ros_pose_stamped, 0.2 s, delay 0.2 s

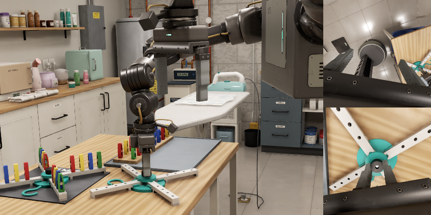R 485 -142 50, 1 0 -100, -15 99 0, 27. L 383 312 355, 0 0 -100, 60 -80 0, 110. Base. Camera 400 1124 469, 2 -98 -17, -100 -2 -3
right_pose: {position: {x: 0.4852, y: -0.1423, z: 0.0502}, orientation: {x: -0.077, y: 0.997, z: 0.001, w: 0.004}}
right_gripper: {position: 0.0268}
left_pose: {position: {x: 0.3828, y: 0.3121, z: 0.3549}, orientation: {x: 0.949, y: 0.315, z: -0.001, w: 0.001}}
left_gripper: {position: 0.1100}
base: {forward: 0.0000, left: 0.0000, turn_left: 0.000}

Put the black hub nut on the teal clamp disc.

right_pose: {position: {x: 0.4855, y: -0.1431, z: 0.0471}, orientation: {x: -0.077, y: 0.997, z: 0.001, w: -0.001}}
right_gripper: {position: 0.0378}
left_pose: {position: {x: 0.3834, y: 0.3116, z: 0.3547}, orientation: {x: 0.949, y: 0.315, z: -0.001, w: 0.001}}
